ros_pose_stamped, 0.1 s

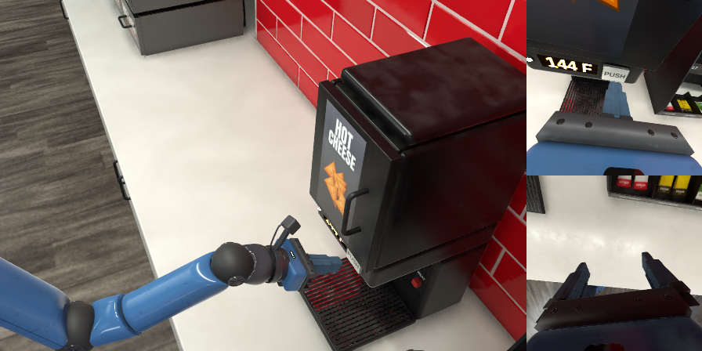R 681 -215 1144, 6 0 -100, 30 -95 2, 94. L 738 103 1180, 91 -9 -39, -8 -100 6, 0. Camera 369 -398 2008, 29 66 -69, 92 -40 0
right_pose: {position: {x: 0.6815, y: -0.2152, z: 1.1435}, orientation: {x: 0.988, y: 0.154, z: 0.030, w: 0.004}}
right_gripper: {position: 0.0940}
left_pose: {position: {x: 0.7382, y: 0.1027, z: 1.1800}, orientation: {x: 0.835, y: -0.016, z: 0.548, w: 0.045}}
left_gripper: {position: 0.0000}

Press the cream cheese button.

right_pose: {position: {x: 0.6795, y: -0.2152, z: 1.1444}, orientation: {x: 0.988, y: 0.154, z: 0.031, w: 0.005}}
left_pose: {position: {x: 0.6929, y: 0.1024, z: 1.1844}, orientation: {x: 0.842, y: -0.018, z: 0.536, w: 0.046}}
left_gripper: {position: 0.0400}
